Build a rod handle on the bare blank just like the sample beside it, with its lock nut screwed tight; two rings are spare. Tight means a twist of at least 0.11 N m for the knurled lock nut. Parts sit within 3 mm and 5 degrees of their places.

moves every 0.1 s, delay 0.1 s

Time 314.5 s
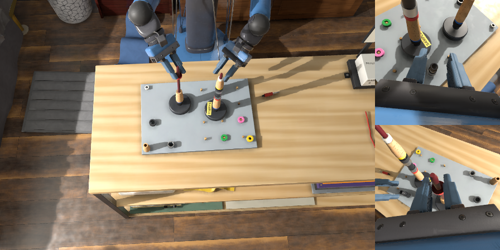C569 R493764394551564443425500434024e465763499 L529795412444564447431500573038e575763521

R500543500 L501527500
R500539500 L501530500
R500530501 L501527500
R500521500 L500521500
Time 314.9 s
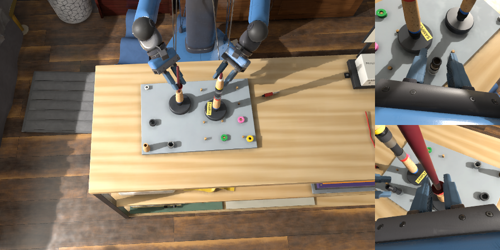C569 R493782394551564442425500434024e466763506 L529805412444564447431500573038e575763522

R500512500 L500514500
R500506501 L500508500
R500502500 L500503500
hold
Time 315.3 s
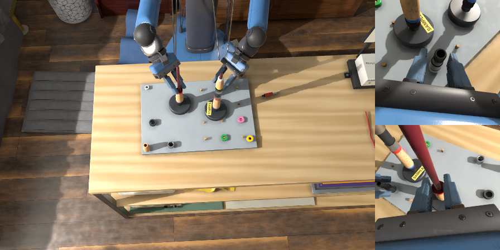C569 R493789394550564442425500434024e466763507 L530812412444564447431500573038e575763521

R500500500500500500514 L500500500500500500463
hold
L500500500
hold
hold
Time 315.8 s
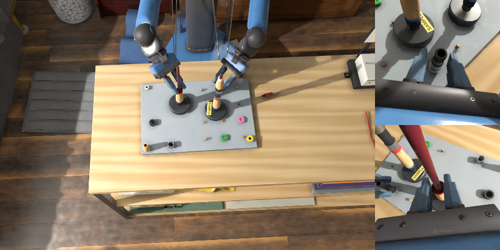C569 R493789394550564442425500434031e466763507 L530812412444564447431500573038e575763521

R500500500
hold
hold
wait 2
R495499505 L500492500
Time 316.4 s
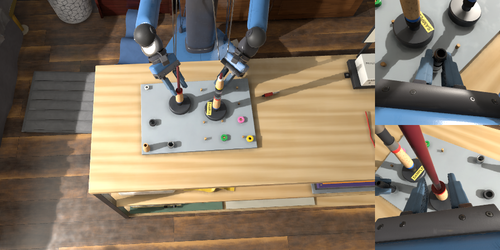C569 R493789394550564442425500434038e466763507 L529812412444564447431500573020e575763521

R489498511 L499483500
R479496514 L495470500500501500500
R471496511500501500500 L491459500500503500500
R469501492 L485453499500504500500
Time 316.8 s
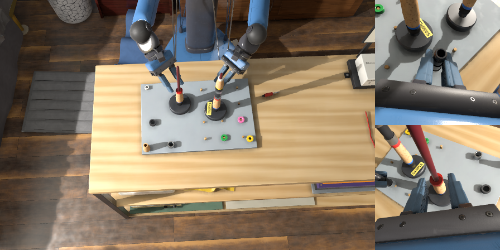C569 R488788398550564442425500434038e466763511 L529805412444564447432500573020e575763521

R471507471500502500500 L479453498500505501500
R479513459500503500500 L475454496500507501500
R489519456500503499500 L475455495501508501500
R498522457500503499500 L476454495501507501500
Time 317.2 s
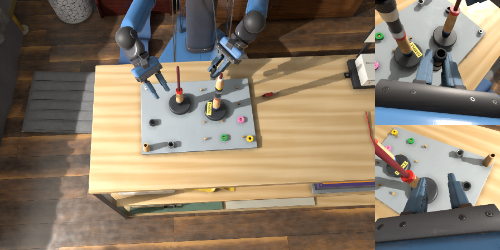C569 R476791389549564441423500436038e464763501 L520785411440564452437500578020e574763516

R505523459500504500500 L477454495500506500500
R512521459500504501500 L477454496500505500500
R515519459500503501500 L477453496500505500500
R517514459500503501500 L476454496
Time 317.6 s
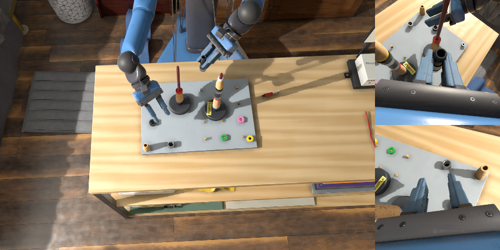C569 R478801370547564439420501440038e462760485 L510765409436564458445499583020e570762502

R516510461500503501500 L476455496500502499500
R512505470 L476456497
R508502481 L477460499
R504500492 L482470501
